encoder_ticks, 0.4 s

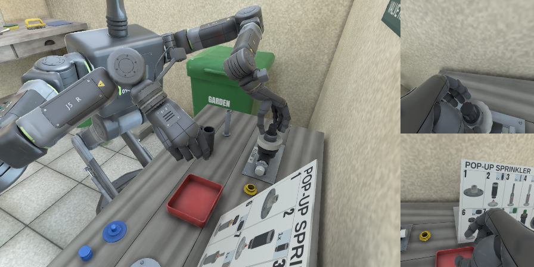R joints 88 47 -57 120 61 -88 87, 519 -135 187, 11 41 -91, 97 -26 0, 22, tips 15 21 124, 15 72 126, 7 44 74, -10 41 66, -21 39 60. L joints 122 32 -111 105 67 -85 134, 578 150 124, 25 -20 -95, -59 -81 1, 51, tips 15 -13 124, 21 -79 125, 4 -80 125, -13 -80 122, -27 -81 109. Torso joints 187. Base. Camera 769 -434 511, -52 63 -58, 76 65 2
3055,2588,1396,3410,2738,1045,3039,22,15,21,124,15,72,126,7,44,74,-10,41,66,-21,39,60,3439,2408,781,3238,2815,1078,3571,51,15,-13,124,21,-79,125,4,-80,125,-13,-80,122,-27,-81,109,187,0,0,2048

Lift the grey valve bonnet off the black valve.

3055,2588,1396,3410,2737,1044,3039,23,15,21,124,15,72,126,7,44,75,-10,41,66,-21,40,60,3438,2448,783,3287,2760,1122,3576,38,15,-20,124,21,-71,125,4,-72,125,-12,-71,122,-27,-72,109,187,0,0,2048
